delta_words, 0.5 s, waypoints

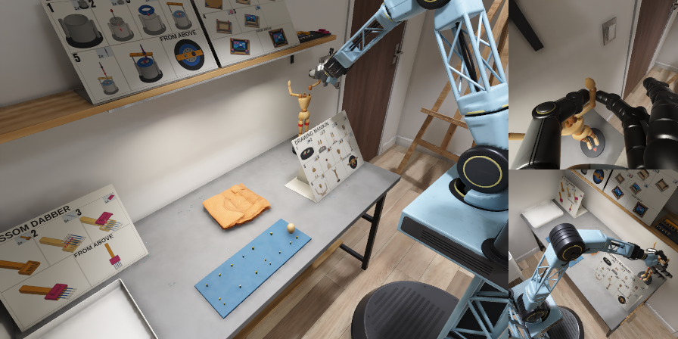R 307 469 1467, -4 46 89, 97 22 -7, 6, tips 0 -17 175, 30 94 176, 0 12 177, -30 95 176. Base. Camera 880, -3 57 82, 100 6 0

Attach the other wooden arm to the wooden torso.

R right 1 down 14 away 12 tipaway 0 close 6t500511496i500500500m500482492r500500500 B500500500
